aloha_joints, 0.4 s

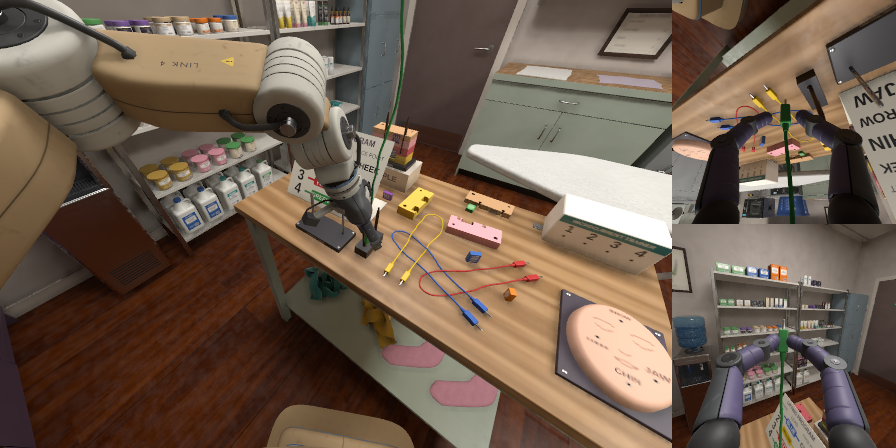R joints 154 20 -92 93 -40 -23 -123, 461 1 655, 82 54 20, 55 -84 0, 6, tips 0 -13 146, 0 10 146. L joints 118 6 -103 90 -59 13 32, 445 -7 118, 20 -33 -92, 85 52 0, 27, tips 0 22 146, 0 -21 146. Torso joints 405. Base. Camera 113 11 459, 72 11 -69, 14 -99 0
[2.055, 0.104, -1.794, 1.565, -1.024, 0.236, 0.551, 0.21, 0.000, 0.022, 0.146, 0.000, -0.021, 0.146, 2.691, 0.356, -1.600, 1.623, -0.705, -0.399, -2.148, 0.05, 0.000, -0.013, 0.146, 0.000, 0.010, 0.146, 0.405, 0.000, 0.000, 0.000]

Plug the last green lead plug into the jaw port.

[2.058, 0.114, -1.793, 1.583, -1.025, 0.224, 0.556, 0.09, 0.000, 0.012, 0.146, 0.000, -0.014, 0.147, 2.691, 0.356, -1.600, 1.623, -0.705, -0.399, -2.147, 0.00, 0.000, 0.002, 0.139, 0.000, -0.009, 0.137, 0.405, 0.000, 0.000, 0.000]
